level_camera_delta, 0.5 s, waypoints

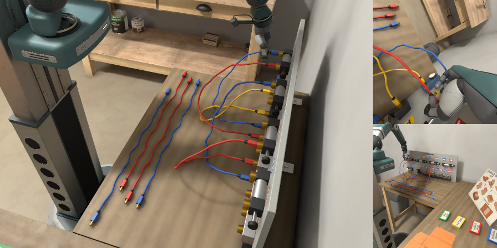R 277 653 960, 21 80 -56, 28 50 82, 13, tips 17 27 107, 17 67 108, 6 43 72. Base. Camera 874, 0 71 71, 100 0 0

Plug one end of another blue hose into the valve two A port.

R440480480514537494499t500500500i500500500m500500502 B500500500
